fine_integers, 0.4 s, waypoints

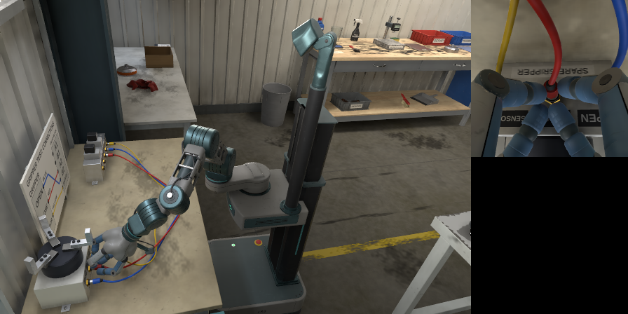R 653 377 67, 68 0 -73, 52 71 48, 9, tips 0 -17 153, 24 0 157, 0 11 152, -14 0 153. Base. Camera 416 1075 928, -20 -80 -56, -98 19 7
65318,37728,6715,9274,22350,3637,894,0,-1712,15331,2444,0,15719,0,1082,15160,-1381,0,15268,0,0,0

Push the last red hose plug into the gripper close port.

65206,37795,6648,9264,22375,3620,4857,0,-3391,15763,3308,0,15775,0,3231,15720,-3162,0,15705,9,1,9
